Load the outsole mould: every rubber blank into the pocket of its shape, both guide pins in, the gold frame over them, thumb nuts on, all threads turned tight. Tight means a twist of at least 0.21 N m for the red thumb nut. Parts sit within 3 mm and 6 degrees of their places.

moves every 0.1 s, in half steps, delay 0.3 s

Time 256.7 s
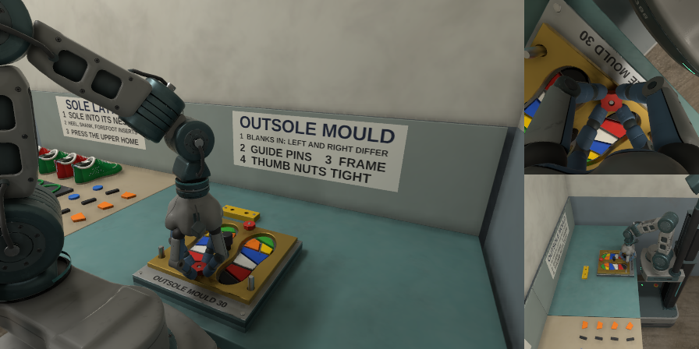C519 R468594385500600500419500558024t500478656i521500656m500521656r478500657e418487353

R502498499501622502500e502500504
R502498499501622502500
R502498499500622500500e502500499
R500498500498622501500
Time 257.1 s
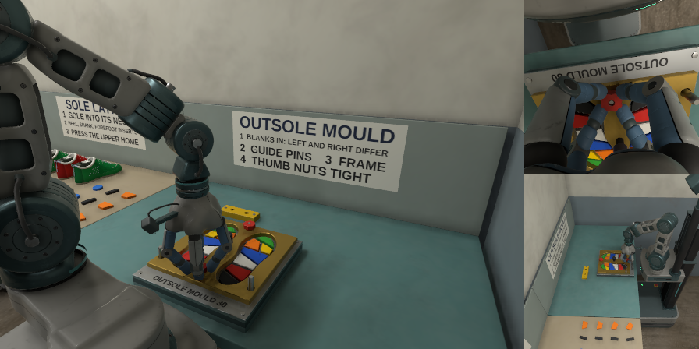C519 R468594386501600500495500600024t500478656i521500656m500521656r478500657e417487356

R501498497500622500500e501500497
R502498499500622500500
R499498498500622500500e501500497
R500498500500622500500
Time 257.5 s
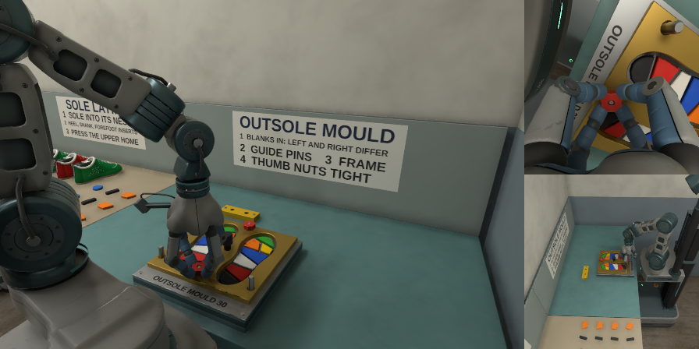C519 R468594386500600500575500566024t500478656i521500656m500521657r478500657e417487356

R499498498500620500500e501500497
R500498500500622500500
R499498498500622500500e500500496
R500498500500622500500
